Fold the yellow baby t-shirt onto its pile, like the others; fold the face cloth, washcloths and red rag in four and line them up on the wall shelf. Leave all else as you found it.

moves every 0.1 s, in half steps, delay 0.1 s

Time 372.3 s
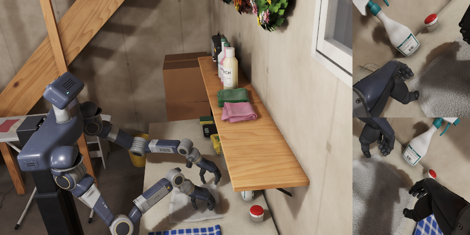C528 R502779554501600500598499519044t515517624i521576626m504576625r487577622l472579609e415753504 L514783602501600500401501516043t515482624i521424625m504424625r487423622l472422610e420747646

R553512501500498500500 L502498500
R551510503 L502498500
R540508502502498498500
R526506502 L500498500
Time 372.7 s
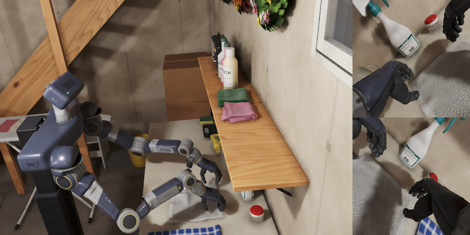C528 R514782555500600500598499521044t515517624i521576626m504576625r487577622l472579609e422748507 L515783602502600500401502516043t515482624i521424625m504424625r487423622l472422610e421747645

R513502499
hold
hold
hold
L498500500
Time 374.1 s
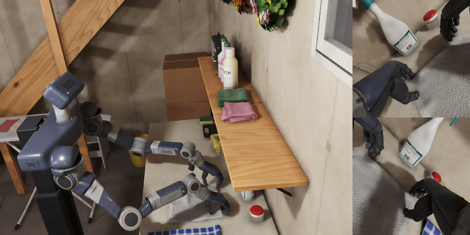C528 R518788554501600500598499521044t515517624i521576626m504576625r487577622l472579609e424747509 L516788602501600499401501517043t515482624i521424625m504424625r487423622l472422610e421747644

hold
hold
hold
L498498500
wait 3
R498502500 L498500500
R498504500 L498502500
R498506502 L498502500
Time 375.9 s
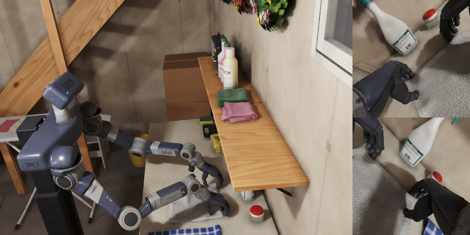C528 R518789554501600500598499521043t515517624i521575626m504576625r487574622l472575609e424747510 L516789602501600499401501517042t515481624i521424625m504424625r488426622l472424610e421747644

Rt501513498i500494499m500496499r500498500l500498500 Lt500499500i500503500m500503500r500499500l500499500
R498506500r500497500l500497500 L498504502t500494499m500502500r500502500l500502500
R498506500498500498500t500503500i500498500 Lt501486497i499507499m500504499r500502500l500502500
Rm500498500r500497500l500497500 L498504502t501481496i499508499m500504499r500503500l500503500
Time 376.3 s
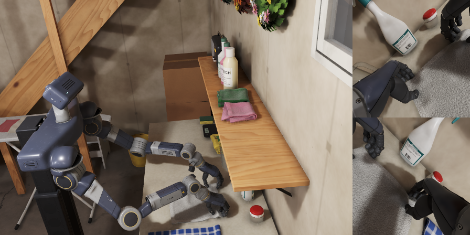C528 R518790554501600500598499521025t515530623i521568625m504572624r487569622l472571609e423747510 L517790602501600499401501517037t515479624i521427625m504426625r487427622l472426610e421747644

Rt500497501r500497500l500497500 Lt501487498r500503500l500503500
Ri500501500 L498504500t500497500i500502500m500503500r500504500l500504500
R498508498t500496501 Lt500503501r500505500l500504500
L498502500t500505502l500504500
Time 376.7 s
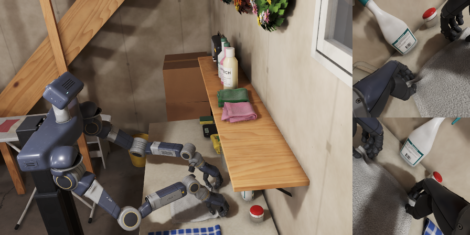C528 R518790554502600500598498521024t515530623i521567625m504570624r487566622l472568609e423747510 L516790602501600499401501517016t516464621i520434624m504430624r488431622l472430610e421747644

R496508499m500500501 Lt500505502i500499501m500501501
Rt500495502i500501501r500501500l500501500 Lt499507502i500498501m500500501r500499500l500499500
Rt500494502i500502501r500504500l500504500 L498504500t499510502i501497501m500499501r500496500l500495500
Ri500502500m500501500r500506500l500506500 Lt499511502i501496500m500498500r500494500l500494500
Rt500493501 Lt499511502
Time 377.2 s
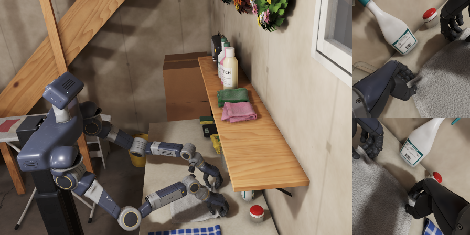C528 R518789554502600500598498521025t515529623i521569625m504570625r487566622l472568609e423747510 L517790602502600499401502517021t515467623i521432625m504431625r488433622l472431610e421747644

Rt500492501 Lt500511502i500498500
Ri500499500m500498500r500499500l500499500 L496506501t500509502i500501500m500501500r500501500l500501500
hold
Rt500499501m500499500r500495500l500495500 Lt500503501i499500500m499500500r500504500l500503500
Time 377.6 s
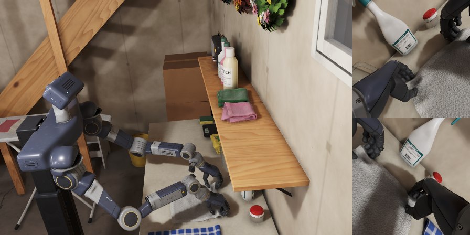C528 R518789554502600500598498521028t515528623i521570625m504571625r487571622l472573609e423747510 L517790602502600499401502517029t515473624i521429625m504430625r488429622l472427610e421747644

Rt500505500i500498500m500499500 L496506501t501496500i500502500m500501500r500505500l500504500
Rt501510498i500495499m500498499 Lt501492498i500504499m500502499
R497508497t501515496i500492498m500496499r500498500l500498500 Lt501487497i500507499m500504499l500503500
Rt502516495i500492498m500495499r500498500l500498500 Lt502483495i500508498m500505499r500501500
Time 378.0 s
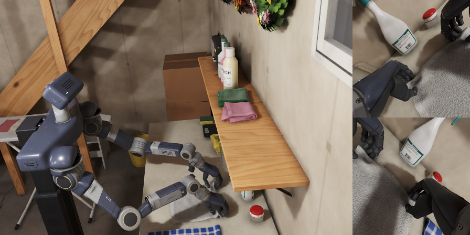C528 R517790554502600500598498521019t515533623i521566625m504568625r487566622l472568609e423747510 L516790602501600499401501517022t515470623i521433625m504432625r488435622l472432610e421747644

Ri500494499m500496499r500498500l500498500 Lt502483495i500509498m500505499r500501500l500502500
R498504500t501505499r500498500l501497500 Lt501489496r500502500l500502500
R498504500t500501500i500498500m500498500r500497500 Lt500496499i499505499m500503500r500503500l500503500
R498506500t500498501i500499500m500499500l500498500 L496502499t499500500i499503499m500502500r500503500
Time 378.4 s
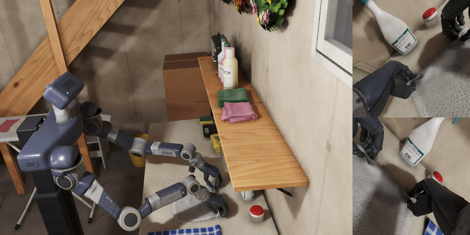C528 R518790554502600500598498521005t516543620i521561624m504564624r487564622l472565609e423747510 L517790602501600499401501517006t517458620i521437624m504436624r488436622l472434610e421747644

Rt499496502i500501501m500500501r500498500l500498500 L498504500t499503501i500502500m500501500l501502499
Rt499494503i500502501 Lt499504502i500501500r500502500l501502500
R496508499t499493503m500501501r500499500 L498506502t499506503i500500501m500500501
Rm500500501r500499500l500499500 Lt499504502i500501500l500501500
Rr500498500l500499500 Lt499502501m500501500r500501500
Rt500495502m500499500 Lt500500501i500503499m500502499r500502500l500501500
Rt500500501i500497499m500498499l500499500 Lt500498500i500504499
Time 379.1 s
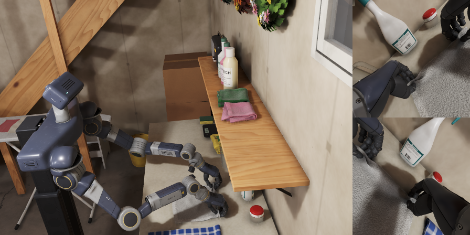C528 R518790554503600500598497521007t516541621i521563625m504564625r487560622l473562609e423747510 L517790602502600499401502517008t516460622i521437625m504436625r488440622l473438609e421747644

Rt501506498i500494498m500496498 Lt500494498i500506498m500503499r500501500
Rt502516493i500488496m500494497 L498506502t502483493i500512496m501506498l500501500
Rt503522489i499485495m500492497 Lt503476488i499516494m501509497
Li499516494
R498506500t503521489l500499500 L498504500i499517494r500501500l500501500
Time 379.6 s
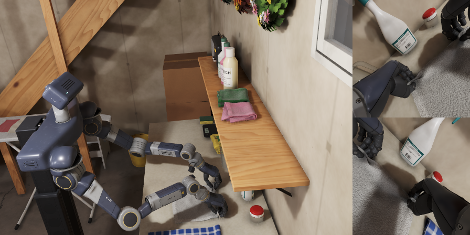C528 R518790554503600500598498521002t516544621i521560624m504561624r487559622l473561609e423747510 L516790602502600499401502517004t517457621i521438624m505438624r488441622l473439609e421747644

Rt503522489i500485495m500493498r500499500 Lt503477488m500508497
Rr500498500l500498500 Lr500502500l500501500
Ri500484494m501492497 Li499518494m500509497l500501500
Rt503523488i499483494m501492497r500498500l500498500 L498506500t503476488l500501500
Lr500501500l500501500
L498506502t503475487i500518493m500509496r500501500l500501500
Li500519493r500502500l500501500
Rm501492497
R497504497t503524488r500499500 L498504502l500501500
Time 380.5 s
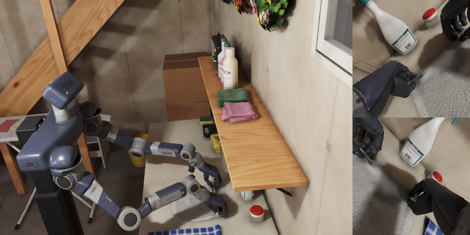C528 R518790554503600500598497521001t516544621i520560625m504560625r487556622l472558609e423747510 L517790602502600499401502517003t516457622i520438625m504439625r487444622l472442609e421747644

R494494499 L493492503
R488478499i500482493m500491496l500499500 L487478503502500498500
R481458502502500500500t503524487r500499500 L482458506
R475444503502500498500 L474442507500500498500t503474487m501509497
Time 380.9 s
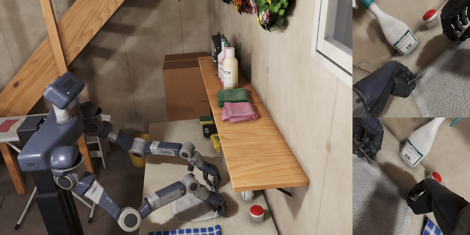C528 R517788554502600500598498521001t517545621i521561625m504560625r487556622l472558609e423748509 L516789602502600500401502517003t516457622i520438625m504440625r487444622l472442609e420748644

R467444501l500499500 L466440505499500496500
R461448500500500498500t502524487i498481493m501491496 L461448502m501510496
R458452497501500496500 L457452501498500498500t503474486i500520492r500501500l500501500
R456454497 L455452501501500496500
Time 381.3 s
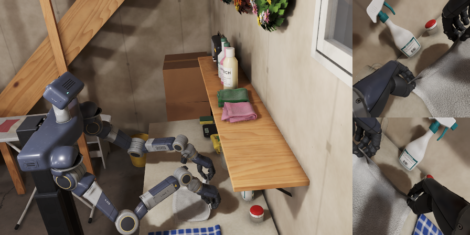C528 R509775555504600501598496521000t517545621i521561625m504559625r487555622l472557609e420749507 L508775603505600499402505517003t516457622i521438625m504440625r487444622l472443609e417750648

R454454496501500496500 L455454501501500496500
R454452496t502525487 L455454499498500498500
R454454496500500498500e493502486 L455454501498500498500e491502512
R456454497501500496500 L455452501501500496500e493500513
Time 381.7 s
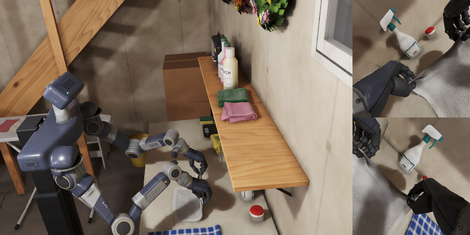C528 R500765554507600502597493521000t517545621i521561625m504559625r487555622l472557609e416752504 L499765603508600499402508517003t518457622i523438625m505440625r487445622l472443609e413752649

R456454497i499480492m500490496r500499500l500499500 L453454500e494500509
R454454496500498498500 L453454500498500498500e495502505
R450456495501500496500 L451458500498500498500e495504505
R447460497501500496500 L449460499501500496500e495504505
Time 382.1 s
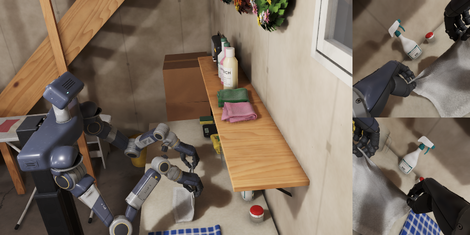C528 R490755554510599503597490522000t517546622i522561626m503558625r487554622l472556609e415753502 L489755604511599498402511517003t518456622i523438625m505440625r487445622l472443609e411753652

R447460497 L447460499501500496500e495502503
R447460497500500498500i498479492 L447460499498500498500e497500503
R449460497501500496500t502525486 L449460499498500498500
R449462497499500496500 L449460499501500496500
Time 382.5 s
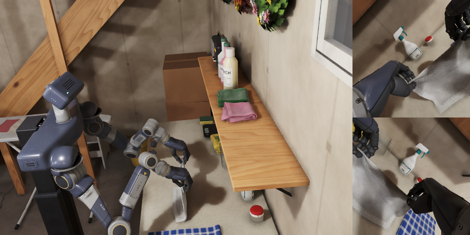C528 R479747553513599503597487521000t517546622i521561626m503558625r488554622l472556609e413753501 L478747603513599498402514516002t518456622i523438626m505440625r487445622l472444609e410754652

R447460497499500496500r500499500 L449460499501500496500
R449462497 L451462500
R460470498500500498500 L459470499500500498500
R472478498 L471478500
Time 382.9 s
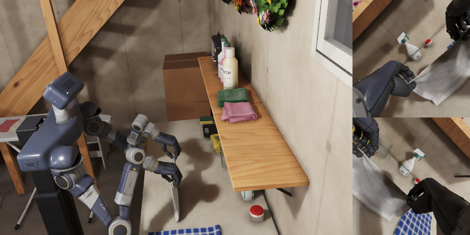C528 R470740553516599503596484521000t517546622i521561626m503558625r488553622l472556609e414753501 L469739603516599498403516516002t518456622i523438626m505440625r487445622l472444609e411753653

R486488497 L485488501
L496496501500500500500
hold
hold
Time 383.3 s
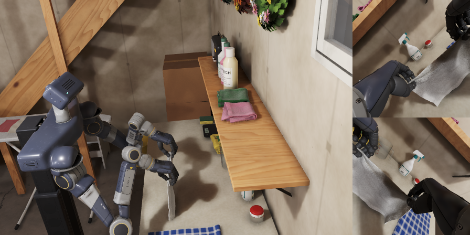C528 R466737553516599503596483521000t517546622i521561626m503558625r488553622l472556609e415752501 L465737603517599498403517516002t518456622i523438626m505440625r487445622l472444609e412752652

hold
hold
hold
hold
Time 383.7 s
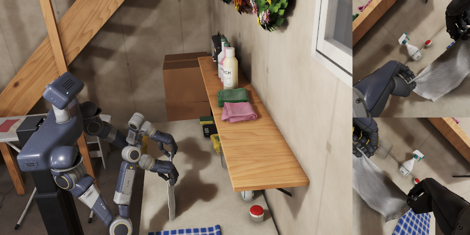C528 R466737553516599503596483521000t517546622i521561626m503558625r488553622l472556609e415752501 L465737603517599498403517516002t518456622i523438626m505440625r487445622l472444609e412752652

hold
hold
hold
hold
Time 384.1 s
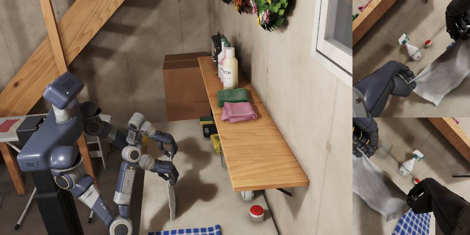C528 R466737553516599503596484521000t517546622i521561626m503558625r488553622l472556609e415752501 L465737603517599498403517516002t518456622i523438626m505440625r487445622l472444609e412752652

hold
hold
hold
hold
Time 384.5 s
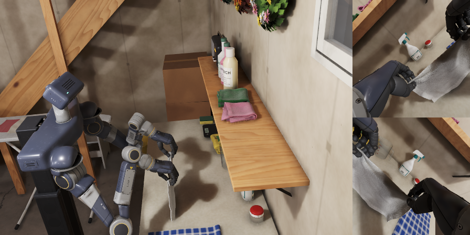C528 R466737553516599503596484521000t517546622i521561626m503558625r488553622l472556609e415752501 L465737603517599498403517516002t518456622i523438626m505440625r487445622l472444609e412752652

hold
hold
hold
R508508500500500502500 L508508502500500502500
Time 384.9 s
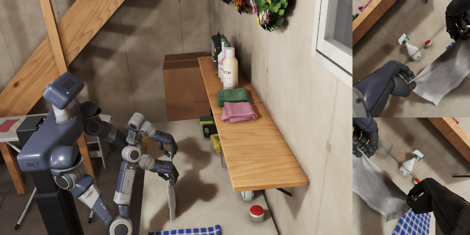C528 R466737553516599503596484521000t517546622i521561626m503558625r488553622l472556609e415752501 L465737603517599498403517516002t518456622i523438626m505440625r487445622l472444609e412752652

R518520502499500504500 L518520502501500504500
R529532500498500508500 L529532500501500506500
R537540500498500510500 L537540500500500508500
R541544501498500510500 L540544502502500511500
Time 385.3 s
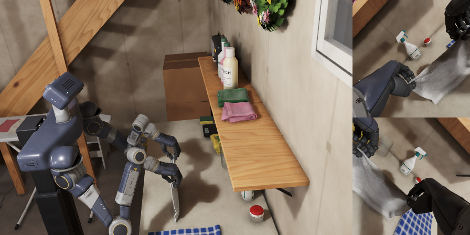C528 R471742553512599503597488521000t517545622i521561626m503558625r488553622l472556609e414753502 L469742603513599498402513517002t518456622i523438625m505440625r487445622l472444609e411753652

R542546503498500508500 L542544503502500511500
R540546502498500508500m501491496e500498498 L542544503500500508500e502498502
R540546502498500508500 L540544502500500508500
R541544501498500508500 L540544502502500509500
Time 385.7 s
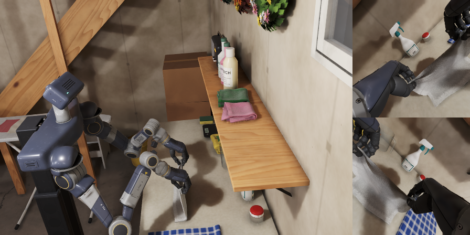C528 R479751553505600501598495522000t517545622i521561626m503558625r488553622l472556609e414753502 L478751603505600499402505517002t518457622i523438625m505440625r487445622l472444609e410753652

R541544501498500508500l500499500 L541546501503500507500
R541544501498500508500 L541546501501500506500
R541546501498500508500 L542546503500500508500
R543542501498500508500 L544542503500500508500
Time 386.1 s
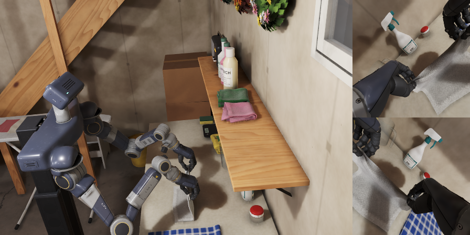C528 R488761554499600500598501522000t517545622i521561626m503558625r488553622l472555609e415752503 L487761604499600500401499517002t518457622i523438625m505440625r487445622l472444609e412753651

R547538502497500505500 L545538501501500506500
R549538500497500505500 L547536502501500506500m500510496
R549536500499500506500 L549536502503500507500
R549534500499500506500 L551534503503500505500
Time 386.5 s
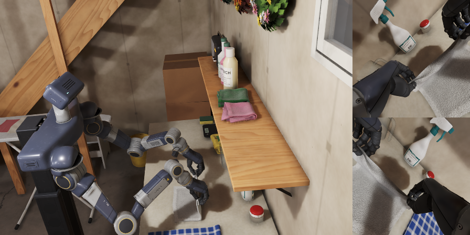C528 R498769554493600498597507522000t517545622i521561626m503558625r488553622l472555609e419750505 L496769604493600501402493517002t518457622i523439625m504440625r487445622l472444609e416750649

R549534500499500506500 L551534503501500504500r500501500
R549534500499502506500 L551534503501500506500
R551530501499502504500 L551530503
R555524501500500502500 L553524503500500502500e534464483
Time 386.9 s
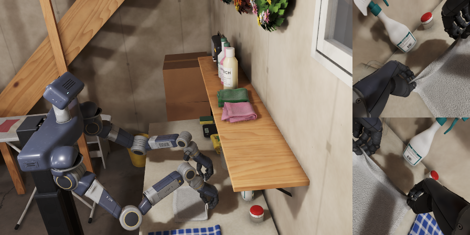C528 R508777554488599498597512521000t517545622i521561626m503558625r488553622l472555609e425745508 L507777604488599502402488517002t518457622i523439625m504440625r487446622l472444609e422745646

R553520499 L553520503500500502500i497520493e537460481
R543514499500500500500 L544514503l500501500
R531512498 L530512502t502473486m500510496
R516506499 L516506501t502472485i498520492
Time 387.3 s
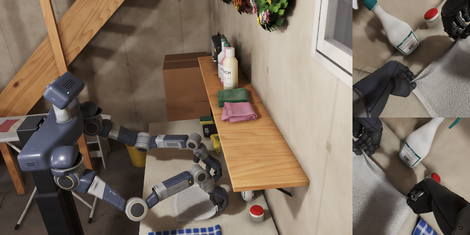C528 R519781555486599498597514522000t517545622i521561626m503558625r488553622l472555609e431739513 L518781604486599502402486517002t517458622i522439626m504441625r487446622l472444609e428738642

Lm501510496r500501500
Li498521492l500501500
Lt502471485
R497498497 L498498502
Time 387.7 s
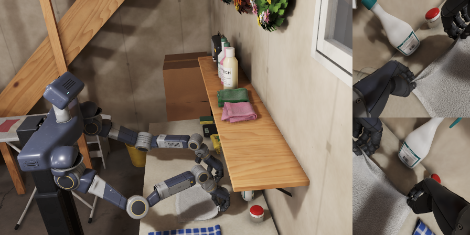C528 R520781555487599498597513521000t517545622i521561626m503558625r488553622l472555609e432737515 L519781604487599502402487517002t517458623i522440626m505441625r487447622l472445609e430737641

R491494496499500496500 L492494500501498496500m500511495
R483486494500500490500 L482486498500498490500t502470484r500501500
R473478492503500484500e472530467 L472478496499500484500l500501500
R465472492505500478500e463538463 L464472494498500479500
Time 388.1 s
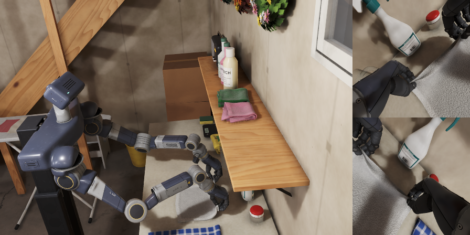C528 R518779554492600498597508522000t517545622i521561626m503558625r488553622l472555609e430740512 L517779604492600501402492516002t517458623i522439626m504441626r487447622l472445609e428740643

R459472493505500477500 L458472495497500477500
R456476495505500478500m501491496 L456476497497500477500i498522491
R456480497505500478500 L455480499496500479500
R453484498505500478500 L455484499496500479500
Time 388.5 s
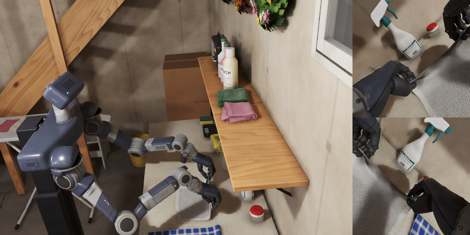C528 R511774553509600501597491521000t517545622i521561626m503558625r488553622l472555609e420749505 L509774603509600499402509516002t518457623i524439626m504441626r487447622l472446609e417749647

R451490498507500479500 L453490498496500479500
R451496498507500479500 L451496498496500479500
R451502498505500478500 L451502498497500477500
R453508498505500478500 L451508498497500477500
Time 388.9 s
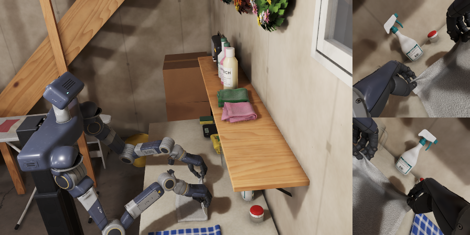C528 R501772553526596505594474521000t517546621i521561626m503558625r488553622l472555609e405760504 L500772602526597496405526516001t520457623i526440626m504441626r487448622l472446609e403759648

R453514498505500478500 L455514499496500479500m500512495
R455518499505500478500 L457520499496500479500
R459524499504500480500 L457526499498500479500r500501500
R462528498504500482500 L459528499498500481500
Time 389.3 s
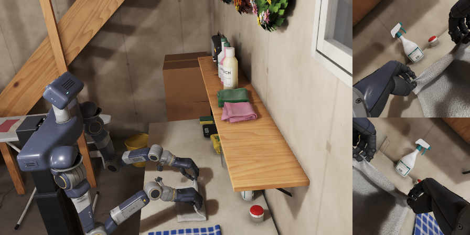C528 R492775553541591509589458519000t517546621i521562626m503558625r488553622l472555609e385768509 L491775602541591493410542514001t520457623i526440626m503442626r487448622l472446609e384768642

R462530498504500482500 L464530498497500483500t500470484
R465530499503500484500 L465530499497500483500
R473524500503500488500i499478491 L471526500499500487500l500501500
R482518500504500493500 L482518500498500491500
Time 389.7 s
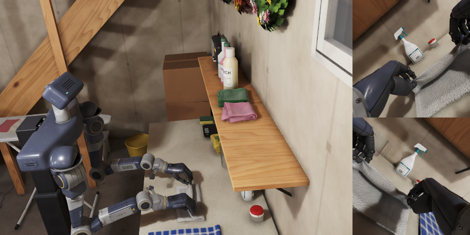C528 R485781553552585511583447518000t517546621i521562626m503558625r488553622l472555609e366771521 L484781602553585492416553514001t520456623i526439626m503442626r487449622l472446609e364771629

R490510498501500494500 L492510500
R496504499500500498500 L496504499
R498500500
hold
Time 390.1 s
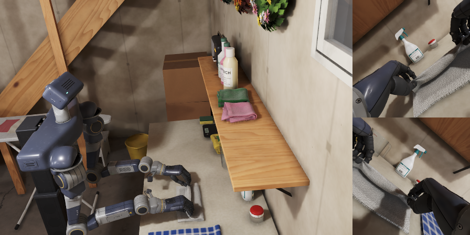C528 R484783552555583511581444518000t517546621i521562626m503558625r488553622l472555609e360770526 L482783602555583491418556513000t520456623i526439627m503442626r487449622l472447609e358770624

hold
R492500500499500504500 L492500500502502502500
R487502501498500508500 L488502499503502507500
R487502501498498508500 L486502497502500509500
R488502499498498508500t502524487 L486502497501500506500t500471485
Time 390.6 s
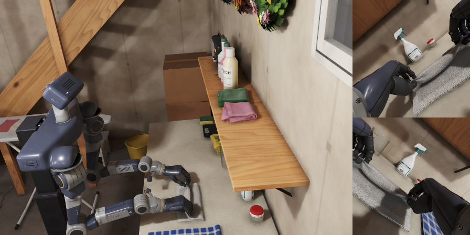C528 R482784553552585511583447518000t517546621i521562626m503558625r488553622l472555609e360770526 L481784602553585491417553514001t520456623i526439627m503442626r487449622l472447609e358770624

R490500500t501516492i499483494m501494497r500502500l500503500 L488500499501500504500t499480490i494517493m501508496r500497500l500497500
R494496501t499500500i500492498m501499499r500506500l500506500 Lt496496498i495510497m501503498r500494500l500494500
R496496501t498483503i500504499m501508500r500513500l499512500 L496494499t496515501i496496499m501493499r500485500l501489500
R496496499t498486503i500499499m501503500r500507500l500506500 Lt496510501i498502498m501498499r500494500l501494500
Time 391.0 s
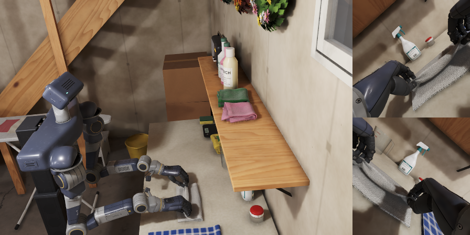C528 R480784553549587511585450519000t517546621i521562626m504558625r488555622l472557609e360770527 L479784601549587492415550515001t518457623i523439627m503442626r487446622l472445609e357770623

R496496499t498478502i500508499m500511500r500509500l500510500 L496494501t497518501i498492499m500490500r500489500l499489500
R496494501t500488501i500507500m500507500r500507500l501507500 Lt499512501i499492500m500492500r500493500l500492500
R496494501t500493500 L496496499t500507500l500492500
R496496499 L496496499m500498500
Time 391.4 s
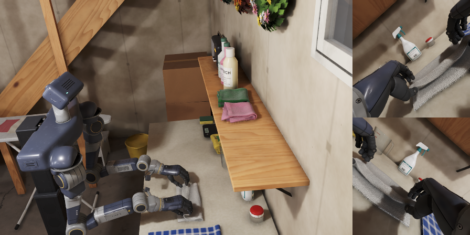C528 R480783553549587511585450519028t515525624i521567625m504568625r487567622l472569610e359770527 L479783601550587492415550515026t515474624i521434625m504433625r487433622l472432610e357770623

R496498499t500501500 Ll500498500
hold
hold
hold
R490498500499500504500 L490498500499500504500
